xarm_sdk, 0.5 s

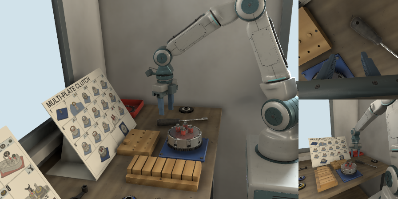R 492 -60 922, -1 0 -100, -42 -91 1, 52. Base. Camera 230 1056 1402, 27 -90 -35, -96 -26 -6
arm.set_servo_cartesian([492.2, -60.1, 921.9, 179.7, 0.7, -24.5])
arm.set_gripper_position(400)
base.move(0.0, 0.0, 0.0)

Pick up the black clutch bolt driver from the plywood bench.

arm.set_servo_cartesian([521.2, -111.6, 899.1, 180.1, 0.6, 23.2])
base.move(-0.1, 0.0, 0.0)
